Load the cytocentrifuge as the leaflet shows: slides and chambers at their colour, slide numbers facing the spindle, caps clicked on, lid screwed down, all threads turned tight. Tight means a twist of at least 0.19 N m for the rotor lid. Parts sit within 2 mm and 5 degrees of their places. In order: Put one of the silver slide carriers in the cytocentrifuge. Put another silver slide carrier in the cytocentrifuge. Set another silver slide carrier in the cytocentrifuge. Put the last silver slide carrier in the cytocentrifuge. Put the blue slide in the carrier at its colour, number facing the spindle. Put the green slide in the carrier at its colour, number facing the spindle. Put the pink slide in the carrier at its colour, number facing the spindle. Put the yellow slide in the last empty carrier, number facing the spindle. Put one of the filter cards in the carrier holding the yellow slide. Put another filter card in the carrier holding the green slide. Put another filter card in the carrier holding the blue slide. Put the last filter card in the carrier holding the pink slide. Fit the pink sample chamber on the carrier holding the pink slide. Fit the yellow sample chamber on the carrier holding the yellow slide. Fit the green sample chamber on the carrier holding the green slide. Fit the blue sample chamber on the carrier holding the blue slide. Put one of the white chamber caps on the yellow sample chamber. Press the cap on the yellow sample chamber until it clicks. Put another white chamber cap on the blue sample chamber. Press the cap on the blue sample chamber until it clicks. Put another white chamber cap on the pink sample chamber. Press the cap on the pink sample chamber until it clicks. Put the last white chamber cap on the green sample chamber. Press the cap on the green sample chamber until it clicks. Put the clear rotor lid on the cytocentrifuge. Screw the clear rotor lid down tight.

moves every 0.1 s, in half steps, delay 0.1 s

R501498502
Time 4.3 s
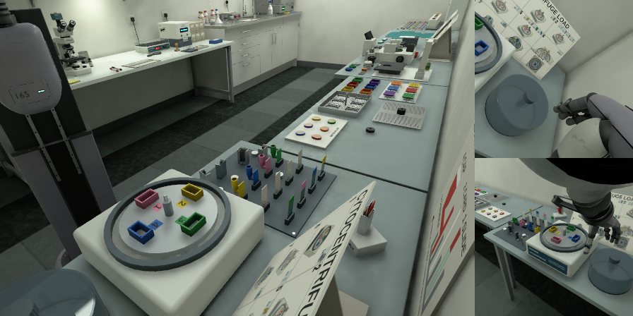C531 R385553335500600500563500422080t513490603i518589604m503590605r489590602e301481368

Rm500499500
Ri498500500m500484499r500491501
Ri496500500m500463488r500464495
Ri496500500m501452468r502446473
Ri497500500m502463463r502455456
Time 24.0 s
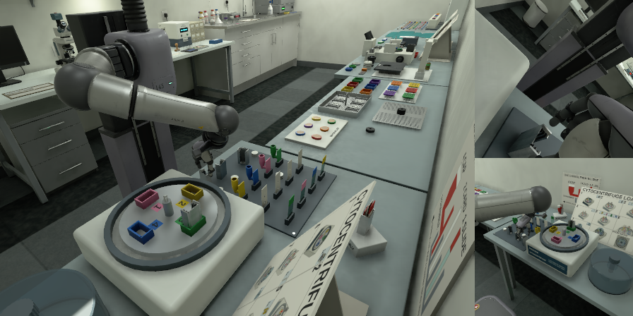C531 R472608411500600501434500576026t512512604i512566605m505537562r492534555e423536381

R501512502500500500500i500495500
Rt500504500i500495500
Rt500504500i500495500
Ri500498500
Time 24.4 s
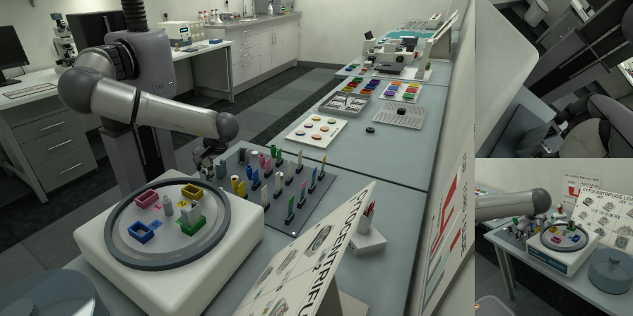C531 R472611410500600501434500575021t513515604i512561605m505537562r492534555e424538381

Rt501505499i501495499
Rt501511498i502489497m500500497r500500498
Rt501516496i502483495
Rr500500497
R500496504t501517496i502484496m500500497
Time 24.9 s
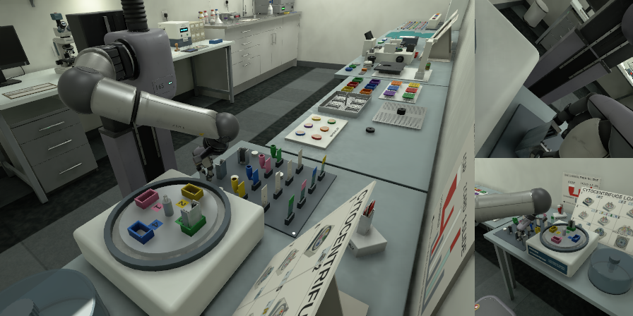C531 R472611410500600501434499575017t513517604i513559605m505537560r492534553e424538381

R501480504r500500498
R501460502m500500497r500500498
R501430502m500500497r500500498
R498406501500502500500
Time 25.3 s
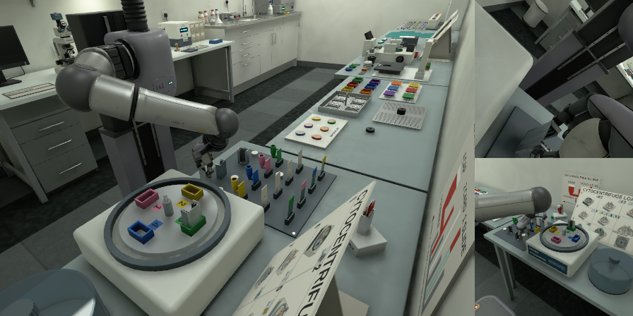C531 R472607411500600501434499575017t513518604i513559605m505537557r492534551e424537381

R492384490500512500500m500500498r500500498
R483374472500526500500e440460492
R469384445501546502500m500501498r500501498
R457404422501566502500
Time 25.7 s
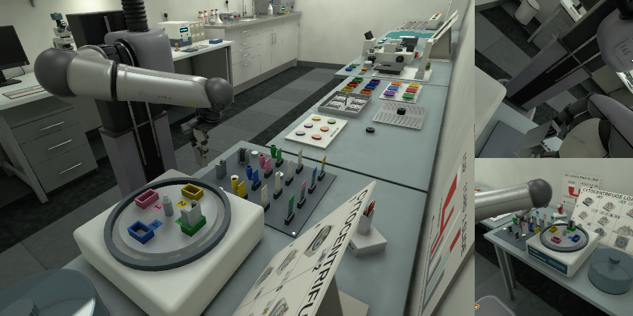C531 R470588407500600501442500581017t513518604i513559605m505537555r492534549e417529380

R447430409501580502500
R445450403499586503500
R445466401499586503500r500501499
R445480401498586501500
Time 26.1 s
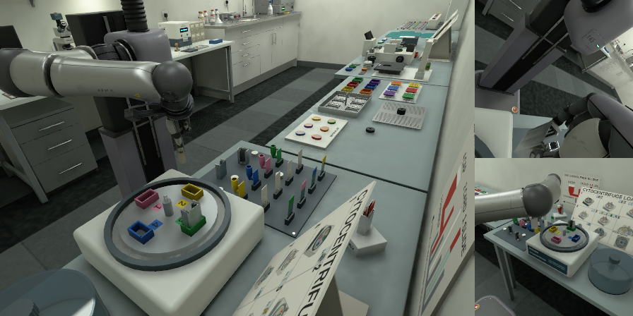C531 R461576391500600501485499599018t513518604i513559605m505538553r492535548e398527379

R445494403498584501500
R447502407498582501500
R455506418500572500500
R463508433500560500500
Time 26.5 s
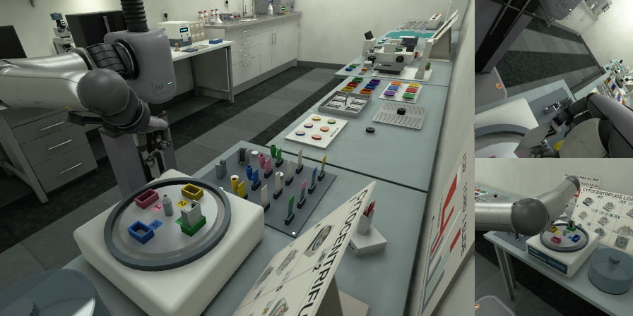C531 R453574376500600500530500595018t513518604i513559605m505538553r492536547e382532382

R475514454498542501500
R483518472499526503500
R493514488
hold
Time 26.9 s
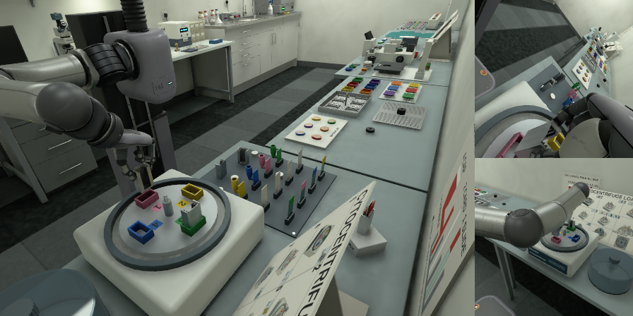C531 R447577366500600501557500582018t513518604i513559605m505538553r492536547e375535384

hold
R501498502
hold
R501500502
R501506502500502500500
R501514502
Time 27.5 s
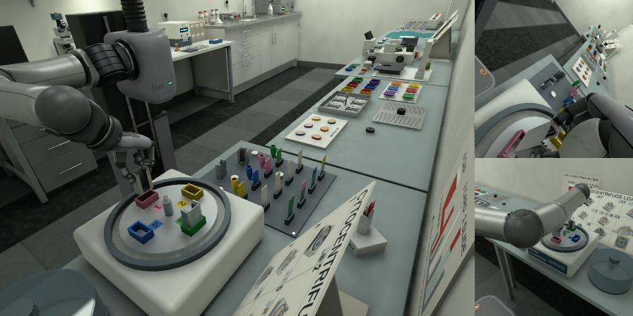C531 R447578366499600500558500582018t513518604i513559605m505538553r492536547e375536384

R501518502
R501518502500502500500t503517496
R501518502
R501520502
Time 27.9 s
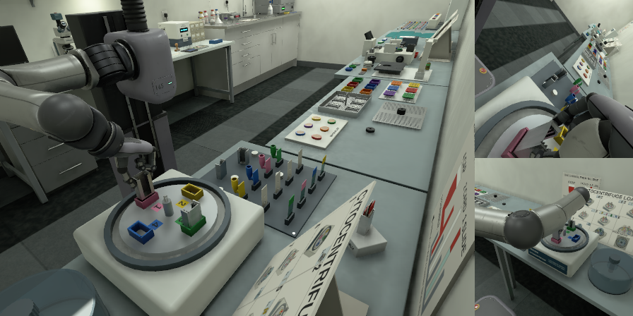C531 R447581365499600501559500581018t513518604i513559605m505538553r492536547e374536384

R499522503
R499522503
R501514502
hold
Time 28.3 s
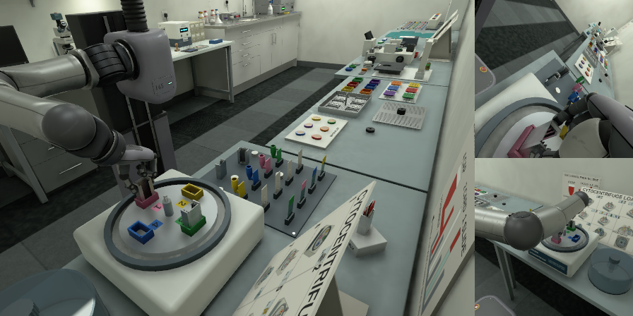C531 R447585365499600501559500581018t514518604i513559605m505538553r492536547e374537384

hold
hold
Rt501513497i501488497
R501498502500498500500t500504499i500496499
Rt500499500i500501500
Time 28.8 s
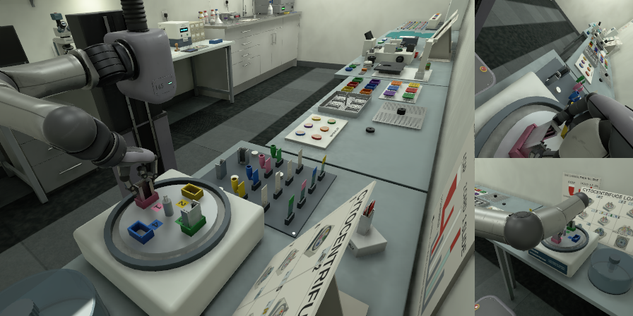C531 R447586365499600501559500581018t514518604i513559605m505538553r492536547e374537384

R501496502t500498500i500502500
R501480502t500497500i500503500
R502462506t500496500i500504500
R513450525t500491500i500510500m500499504r500499504
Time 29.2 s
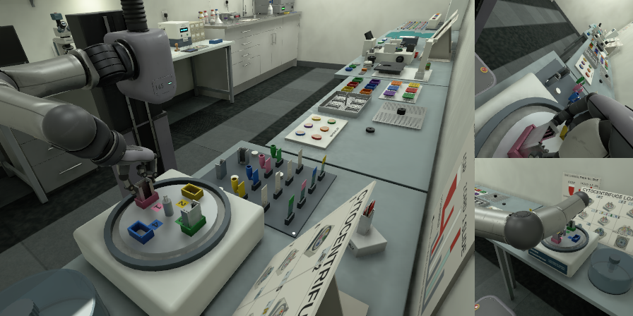C531 R447584365499600501558500581022t513515604i513562605m505538553r492536547e374537384

R529450549500498500500t500493500m500499506
R552470583500496500500m500499506r500499504
R570494611498492501500m500500505r500499505
R578516627498492501500i500501500m500500504
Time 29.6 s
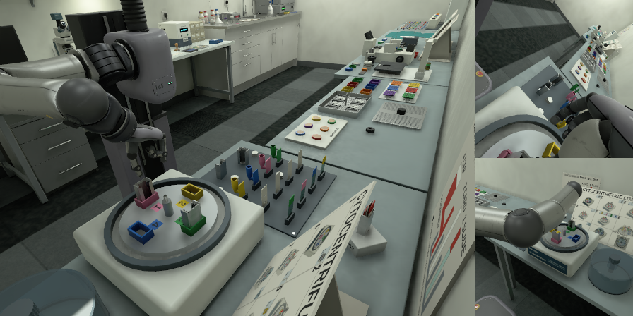C531 R453577375499600500557500582033t513507604i513571605m505537559r492535551e375535384

R580530630500490500500t499500500e550486484
R577544629502490499500r500500502e561490482
R577554627501490497500
R576564626501492497500
